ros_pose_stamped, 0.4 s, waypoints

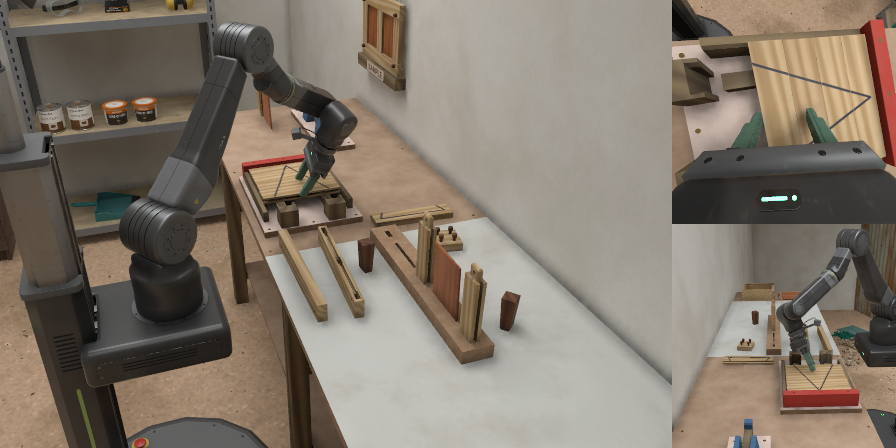R 469 355 68, -41 26 -88, 12 96 23, 63. Base. Camera 42 -1205 864, 28 82 -50, 95 -32 -1
pose: {position: {x: 0.4686, y: 0.3550, z: 0.0680}, orientation: {x: -0.035, y: -0.968, z: -0.128, w: 0.214}}
gripper: {position: 0.0630}
base: {forward: 0.0000, left: 0.0000, turn_left: 0.000}

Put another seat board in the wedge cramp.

pose: {position: {x: 0.4694, y: 0.3501, z: 0.0738}, orientation: {x: -0.036, y: -0.968, z: -0.131, w: 0.213}}
gripper: {position: 0.0619}
base: {forward: 0.0000, left: 0.0001, turn_left: 0.000}
